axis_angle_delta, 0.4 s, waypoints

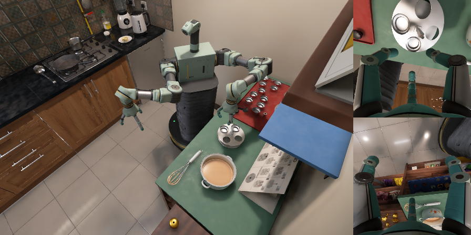R 427 -486 188, 0 0 -100, 0 100 0, 142, tips 0 -82 147, 71 41 147, -71 41 147. L 521 92 167, 0 0 -100, 99 -13 0, 68, tips 0 42 146, 36 -21 146, -36 -21 146. Base. Camera 1181 -296 1069, -63 6 -77, 18 98 -6

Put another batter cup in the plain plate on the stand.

right position: 0.0 0.0 0.0; rotation: -0.99 -0.01 0.16 0.1
left position: -4.2 9.7 1.9; rotation: 0.02 0.02 -1.00 9.8; gripper: 6.9; thumb: 0.0 0.1 0.0; index: 0.1 -0.1 0.0; middle: -0.1 -0.1 0.0
base: 0.0 0.0 0.0
